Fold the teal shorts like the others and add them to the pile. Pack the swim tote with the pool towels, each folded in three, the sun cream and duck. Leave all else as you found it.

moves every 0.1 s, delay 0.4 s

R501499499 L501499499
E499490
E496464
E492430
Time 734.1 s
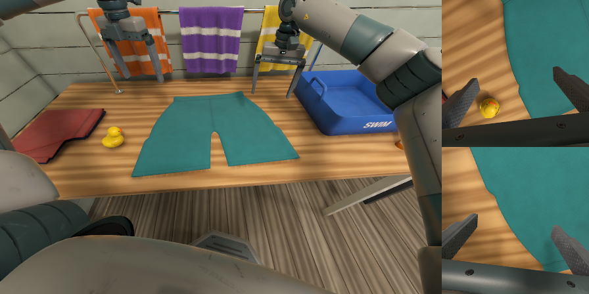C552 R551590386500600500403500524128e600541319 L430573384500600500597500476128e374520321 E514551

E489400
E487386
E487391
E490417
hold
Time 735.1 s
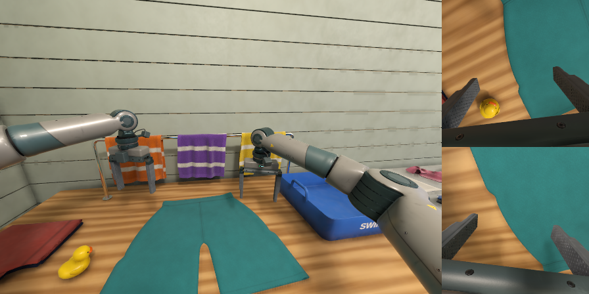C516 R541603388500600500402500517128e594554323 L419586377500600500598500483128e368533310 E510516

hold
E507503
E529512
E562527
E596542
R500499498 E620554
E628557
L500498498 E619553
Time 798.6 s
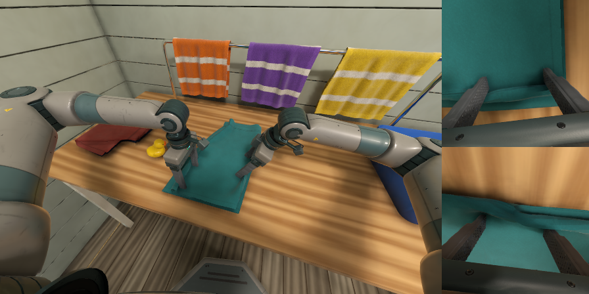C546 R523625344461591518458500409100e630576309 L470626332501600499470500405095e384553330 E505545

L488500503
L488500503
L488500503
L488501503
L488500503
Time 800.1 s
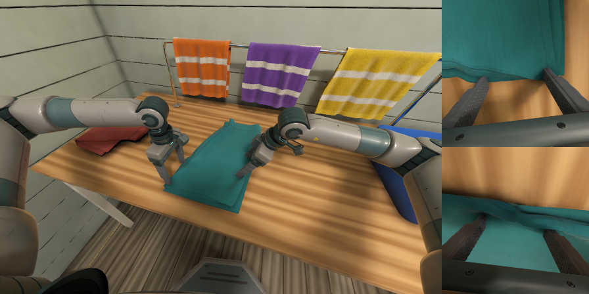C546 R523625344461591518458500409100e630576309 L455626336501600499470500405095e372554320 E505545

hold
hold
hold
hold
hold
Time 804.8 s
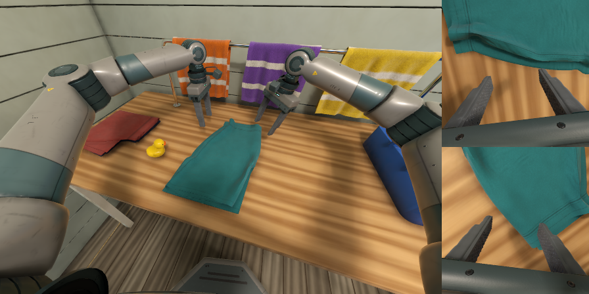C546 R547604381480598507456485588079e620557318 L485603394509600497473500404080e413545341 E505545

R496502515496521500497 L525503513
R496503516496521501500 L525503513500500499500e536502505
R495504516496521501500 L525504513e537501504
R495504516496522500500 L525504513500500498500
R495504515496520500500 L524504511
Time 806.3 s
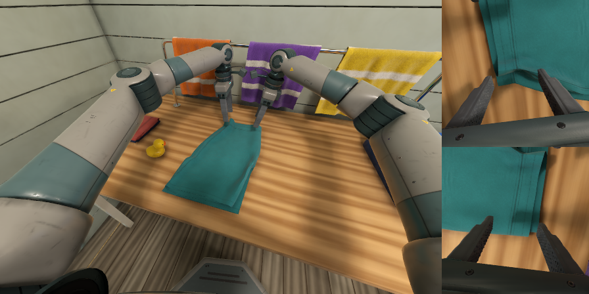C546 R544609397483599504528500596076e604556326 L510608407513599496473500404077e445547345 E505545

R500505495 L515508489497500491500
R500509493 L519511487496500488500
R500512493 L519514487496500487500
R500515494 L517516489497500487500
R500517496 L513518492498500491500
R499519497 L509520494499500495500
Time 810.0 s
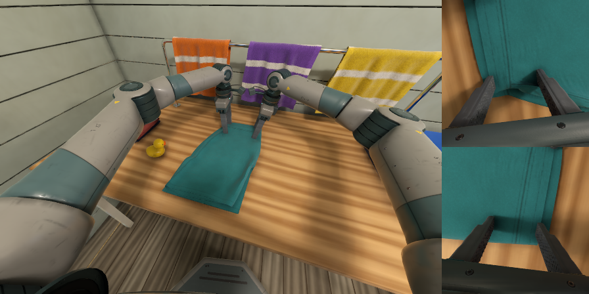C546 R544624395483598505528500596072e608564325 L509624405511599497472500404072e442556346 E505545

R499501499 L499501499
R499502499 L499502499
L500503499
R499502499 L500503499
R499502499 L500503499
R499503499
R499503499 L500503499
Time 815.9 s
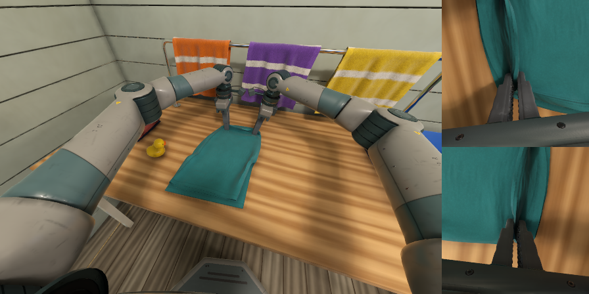C546 R543625396483598505528500596008e608565325 L509625405510599497473500404008e443557346 E505545

R501504498
hold
hold
R501505499
hold
hold
R501504498
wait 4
R501505499
hold
hold
R501504498
hold
hold
hold
R501505499
hold
R501504499
hold
hold
hold
R501498497 L498497498
R501491496499499499500 L497490497
R500480493 L496479495
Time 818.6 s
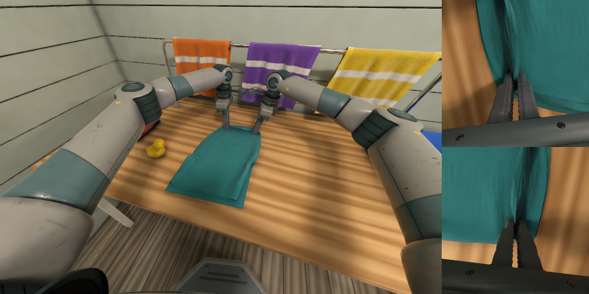C546 R543625396483598505528500596008e607565325 L509625405510599497473500404008e443557346 E505545

R500470490 L495468492
R499463487 L494462489501500500500
R498462484501500499500 L493461486502500500500
R496463482502500499500 L492463483503500500500e481479498
R496465480502500498500 L492464481e479479496
R496466478502500499500 L491465478502500499500
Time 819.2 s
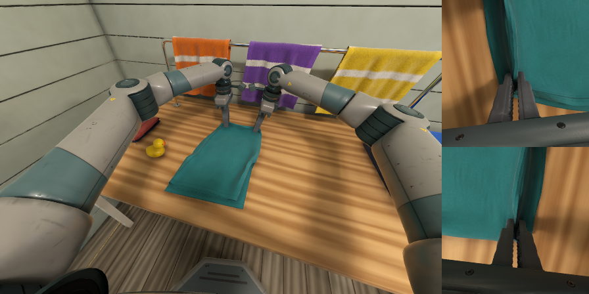C546 R543617393483598505527500596007e609560324 L508616403510599497473500404008e439553345 E505545

R495467476502500499500 L491467476502500499500
R495470474502500499500 L490470475502500499500
R494472473502501498500 L490471474502500500500
R494474472502501498500 L490473472502500500500
R493475470 L489475471502500500500
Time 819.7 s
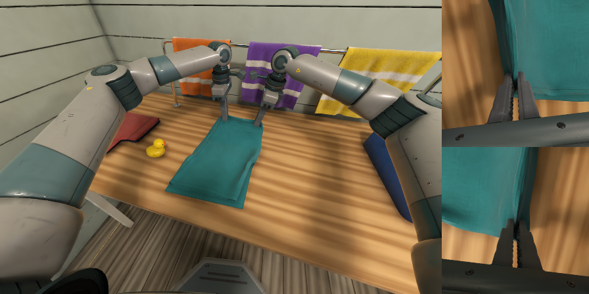C546 R541603385484598508527497596007e612553323 L506603395512599501473504404008e429545344 E505545

R493476468502500499500 L489476470502500500500e478486493
R493478467 L489477469502500500500
R493480468502500499500 L489480469502500500500
R494484470 L489483470502500500500
R495488474501500498500 L490487475
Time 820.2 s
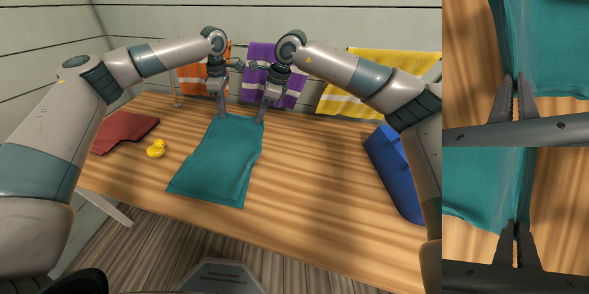C546 R537592374485598512528493596007e616547320 L503592383513599504473507404008e419539342 E505545

R496491479 L492490480
hold
R501496493 L496496494
R502498497
L498498499
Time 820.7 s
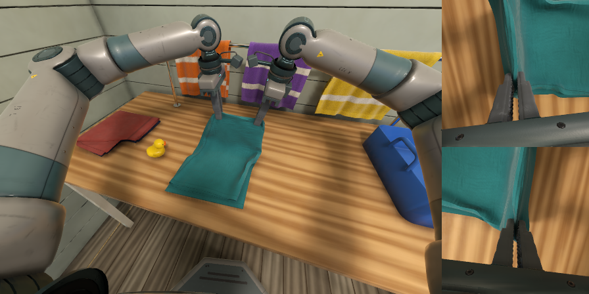C546 R534586362486598514528490595007e618544319 L499586372513599506473510404008e412535339 E505545

hold
hold
R502499498 B494501500
B481504500
B465507500
R500496494501501499500 B452509500
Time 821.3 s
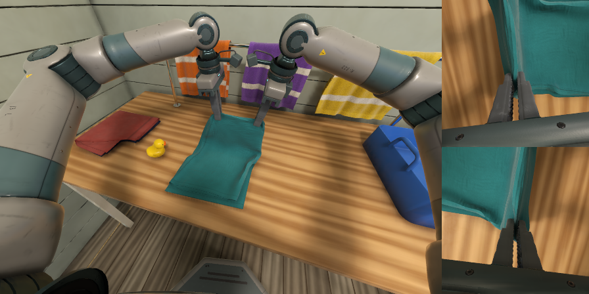C546 R534585361486598514528490596007e618543319 L499585371513599506473509404008e411535339 E505545

R500495494 B447510500
B449510500
B460508500
B475504500
hold
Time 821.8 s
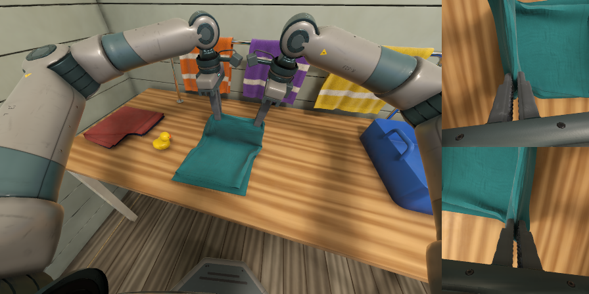C546 R534585360486598514528490595007e618543319 L499585370513599506473510404008e411535339 E505545

hold
hold
hold
hold
hold
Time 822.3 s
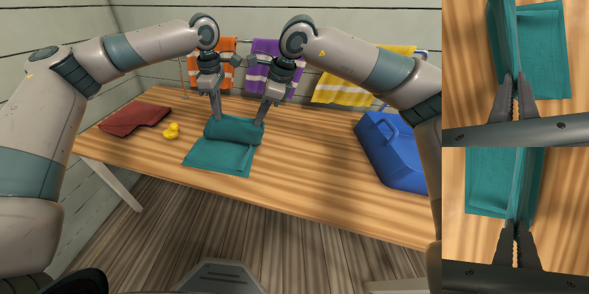C546 R534585362486598514529490595007e618543319 L499586371513599506473509404008e412535340 E505545

hold
hold
hold
hold
hold
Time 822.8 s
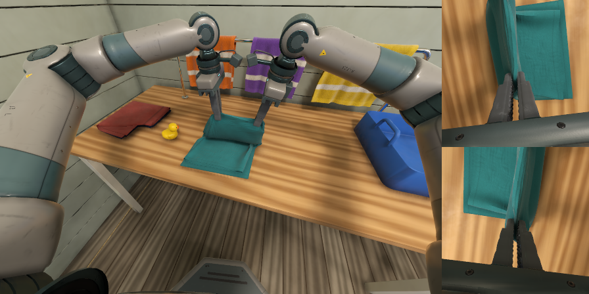C546 R534585361486598514529490595007e618543319 L499585371513599506473510404008e411535339 E505545

R500499499500500500500 L500499499500500500500
R500499498 L499500498
R499502495501500500500 L498502494501500500500
R498504489502500499500 L497504489502500500500
R495509482503501498500 L495507482503500499500
R494512477504501498500 L494511477504499499500
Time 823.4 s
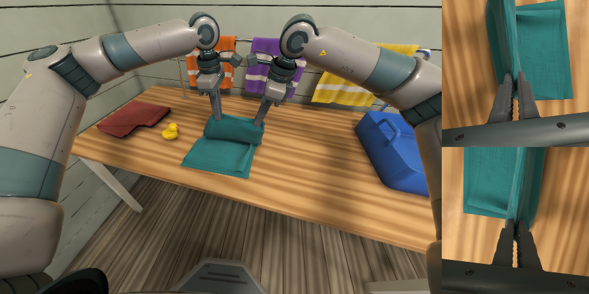C546 R534585361485598514529490595007e618543319 L499586371513599506473509404008e411535339 E505545

R493516475504501498500 L492514474505499499500
R493517475504501499500 L493517473505499499500
R493518475504501499500 L493518474504500499500
R493519476504501499500 L494519475504500499500
R494520477504501498500 L494519476504500499500
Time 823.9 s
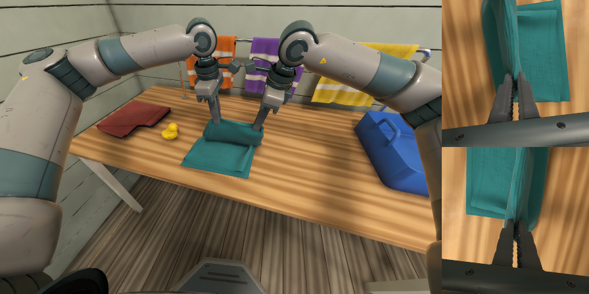C546 R532589355487597518529486595007e619545318 L498589365514599510474513404008e406537338 E505545

R494521477503501498500 L495520477504500499500
R494522478503501499500 L495521477504499499500e491510498
R495523478503500499500 L495523478504499499500e491510498
R495523479504500499500 L495524478504500499500
R496524479504500499500 L495524479504500499500
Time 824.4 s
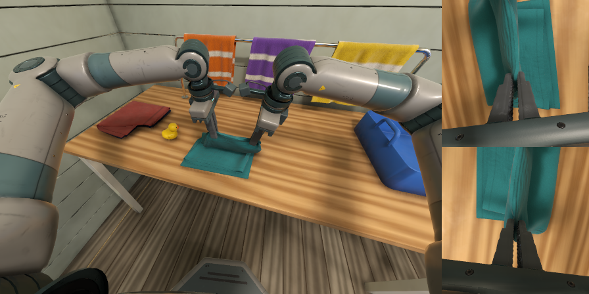C546 R529597346489596524531480593007e619548319 L495597354515597517475520405008e400541336 E505545

R496524480504501499500 L496525480503500499500
R496525481504501499500 L496524481504499499500
R496524483504501498500 L496523483504500499500
R496522485503501498500 L496522485504500499500
R497518488503501499500e492510505 L497518488503500499500e498513500
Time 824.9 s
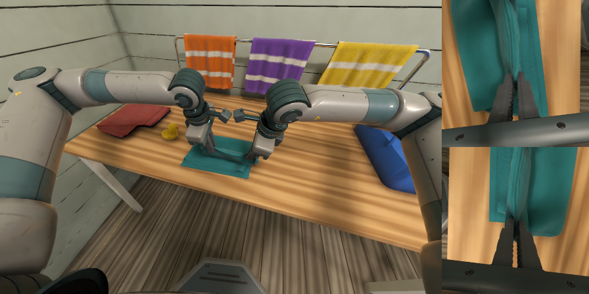C546 R527608337491595530531474592007e617554320 L493608346517596523476526406008e397546336 E505545

R498513491 L498514491502500499500
R500508494
R500503496 L500502497
hold
hold
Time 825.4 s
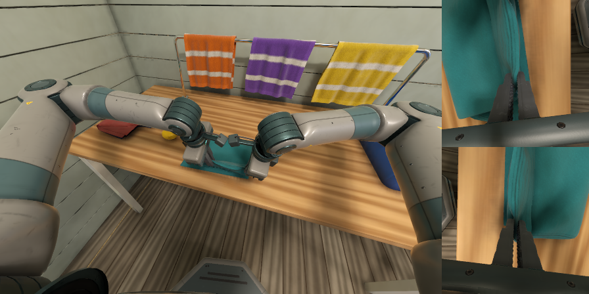C546 R526617331493593535532469590007e613559323 L492618339518594528477531408008e396552336 E505545

L500499499501500500500
hold
hold
hold
hold
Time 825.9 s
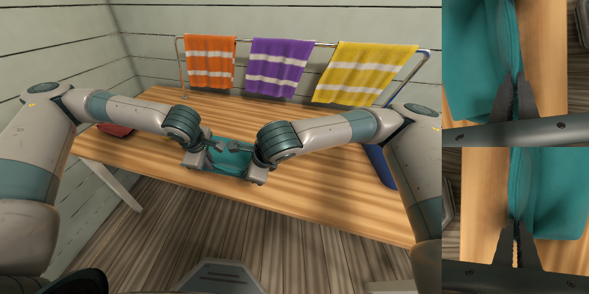C546 R525619330493593535532469590007e613560323 L491619339518594528477532408008e396553336 E505545

R501499499501500499500
R501500499
hold
hold
hold
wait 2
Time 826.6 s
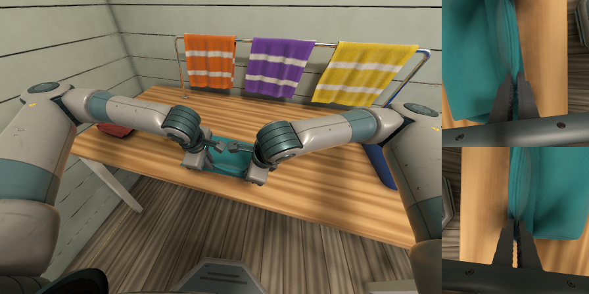C546 R526619330493593536531468589007e612560323 L491619339518594529477533408008e396553336 E505545

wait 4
R500499497499500500500 L500500497499500500500
R500500495497500501500 L499501494498500501500
R499501492496500501500 L498502491496500501500
R498502490495499502500 L498502489495500502500
R497502489495499502500 L498502488495501502500
R497502489495499502500 L498502488495501502500
R498501491495499501500 L498501490496501501500
